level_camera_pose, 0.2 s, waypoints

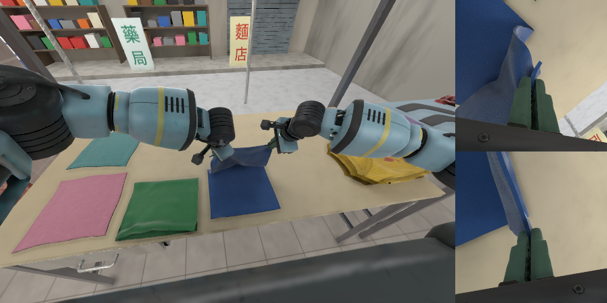R 169 402 437, -19 87 46, -6 -48 87, 3. L -44 405 400, -12 88 45, -59 -43 69, 3. Base. Head -8 45. Camera 1398, 0 71 71, 100 0 0
R542601359481587546494452587003 L489601350488588545441457569003 B500500500 E500500

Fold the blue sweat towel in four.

R543605353481588544494454589000 L490606344488589543444458571005
